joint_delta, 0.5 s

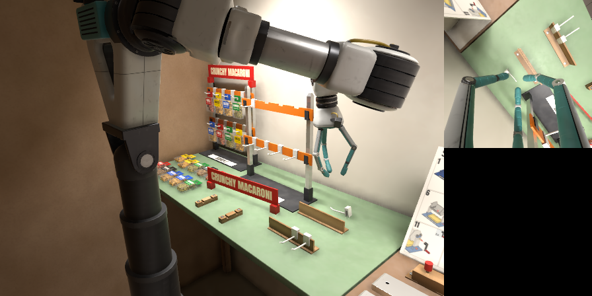R joints 63 46 -73 92 -115 90 111, 530 -220 165, 4 -10 -99, -39 92 -11, 34, tips 0 -31 200, 17 10 199, -17 10 200. Torso joints 527. Base. Camera -286 -738 572, 58 75 -32, 78 -63 -6

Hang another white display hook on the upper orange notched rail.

R457402500282437436599499t500500499i500500500m500500500 B500500500
